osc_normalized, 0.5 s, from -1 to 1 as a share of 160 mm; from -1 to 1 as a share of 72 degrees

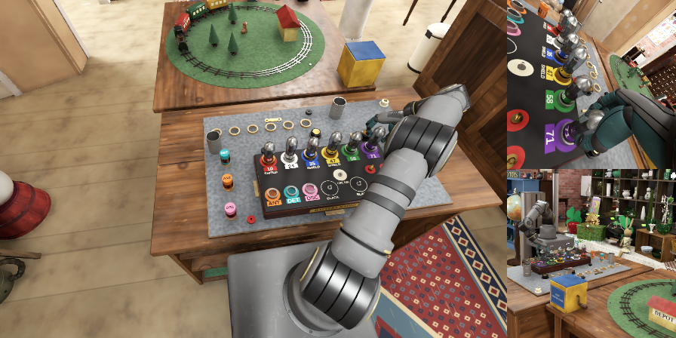R 473 -321 124, -2 1 -100, 71 70 -1, 31, tips 12 16 104, 18 60 106, 3 59 105. Base. Head -9 56. Camera 10 147 724, 55 -8 -83, -15 -99 0

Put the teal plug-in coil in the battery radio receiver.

[-0.001, 0.000, 0.197, 0.000, 0.000, 0.007, -0.16, 0.000, -0.044, 0.000, 0.000, 0.049, 0.000, 0.000, 0.052, 0.000, 0.000, 0.000, 0.000, 0.000, 0.000]
